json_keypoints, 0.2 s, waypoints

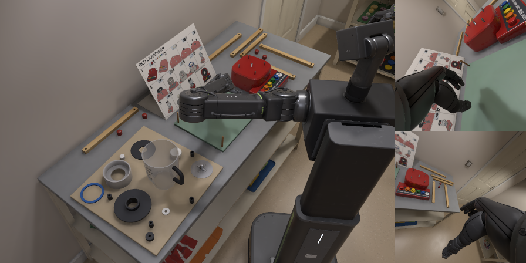R 449 -153 1286, 0 0 -100, 94 35 0, 81, tips 13 -10 103, 18 89 104, 3 90 105, -11 90 102, -24 88 86. L 365 455 976, 5 21 -98, -99 -12 -8, 34, tips 13 -16 105, 20 -62 105, 5 -63 105, -8 -34 56, -18 -33 50. Base. Camera -821 391 2051, 67 9 -74, 11 -99 -1
{"right": {"points": [448.9, -153.5, 1405.8, 401.6, -171.0, 1285.8, 496.0, -136.0, 1285.8], "thumb": [12.5, -10.4, 103.3], "index": [17.7, 89.1, 104.2], "middle": [3.3, 89.7, 105.3], "ring": [-10.6, 90.0, 102.2], "little": [-23.7, 87.9, 85.7]}, "left": {"points": [358.3, 430.4, 1093.0, 338.2, 452.2, 973.7, 391.5, 458.6, 978.0], "thumb": [12.5, -16.1, 104.9], "index": [20.0, -62.3, 105.1], "middle": [5.5, -62.9, 105.4], "ring": [-8.1, -33.9, 55.6], "little": [-17.9, -32.9, 50.0]}, "base": [0.0, 0.0, 0.000]}

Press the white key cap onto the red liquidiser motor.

{"right": {"points": [448.9, -153.8, 1405.8, 401.6, -171.1, 1285.8, 496.0, -136.1, 1285.8], "thumb": [12.5, -10.3, 103.3], "index": [17.8, 89.0, 104.3], "ring": [-10.6, 89.9, 102.2]}, "left": {"points": [342.1, 476.3, 1091.6, 317.9, 493.7, 972.3, 368.6, 511.4, 976.8], "thumb": [12.6, -15.9, 104.9], "index": [20.0, -62.7, 105.1], "ring": [-8.1, -34.1, 55.6], "little": [-17.5, -33.4, 49.3]}, "base": [0.0, 0.1, 0.000]}
